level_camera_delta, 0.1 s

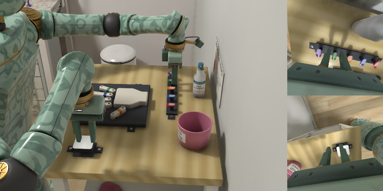R -162 624 717, 1 100 1, -100 1 8, 27. L 100 687 1105, 1 100 0, -6 0 -100, 28. Base. Camera 725, -1 57 82, 100 2 0

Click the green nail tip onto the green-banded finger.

R500500500 L501500500500500500481 B500500500
